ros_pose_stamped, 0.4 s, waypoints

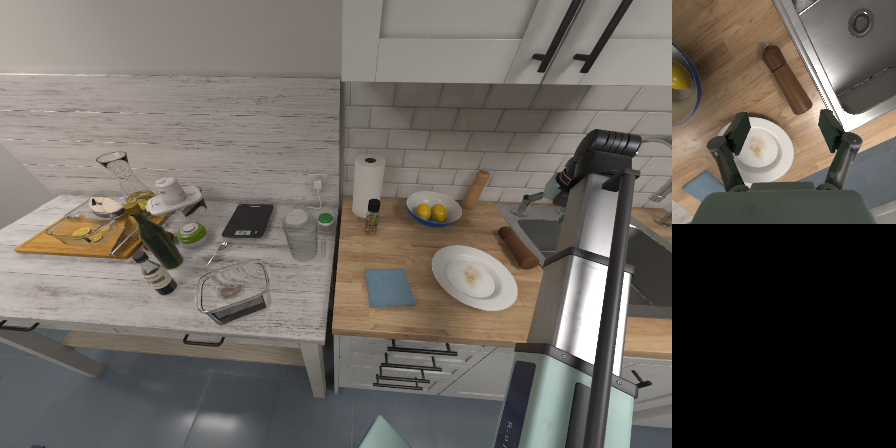R 792 135 186, 25 4 -97, 17 -99 0, 86. Base. Camera 16 227 600, 55 51 -66, 68 -73 0
pose: {position: {x: 0.7922, y: 0.1352, z: 0.1856}, orientation: {x: -0.988, y: -0.086, z: -0.130, w: 0.010}}
gripper: {position: 0.0859}
base: {forward: 0.0000, left: 0.0000, turn_left: 0.000}

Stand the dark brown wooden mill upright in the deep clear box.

pose: {position: {x: 0.8545, y: 0.1605, z: 0.1181}, orientation: {x: -0.961, y: -0.275, z: 0.020, w: -0.014}}
gripper: {position: 0.0742}
base: {forward: -0.0002, left: 0.0001, turn_left: 0.000}
